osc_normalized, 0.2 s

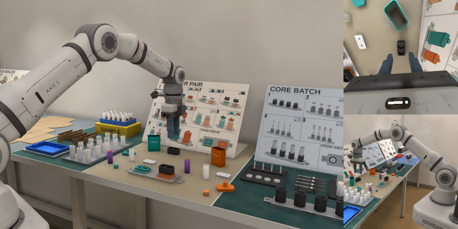R 741 114 882, 0 0 -100, 95 31 0, 39. Base. Camera -61 -696 1208, 68 70 -21, 72 -70 0

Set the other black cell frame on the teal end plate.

[0.012, 0.000, -0.199, 0.000, -0.001, -0.058, 0.29, 0.000, 0.000, 0.000]
